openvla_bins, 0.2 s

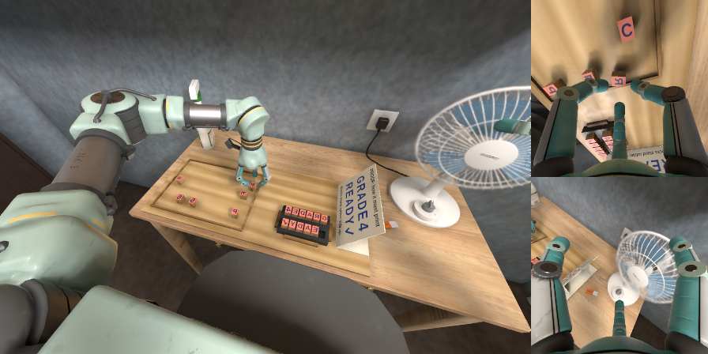R 420 -66 278, -11 -38 92, 99 6 14, 142, tips 0 -82 147, 71 41 147, -71 41 147. L -39 9 653, 0 68 73, 4 -73 68, 37, tips 0 27 147, 23 -13 146, -23 -13 147. Base. Head 16 47. Camera 547, 0 -68 -73

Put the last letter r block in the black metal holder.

128 128 128 128 128 128 255 128 128 128 128 128 128 128 128 128 128 134 135 128 127 127 67 128 128 128 128 128 128 128 128 128 128 128 128 128 128
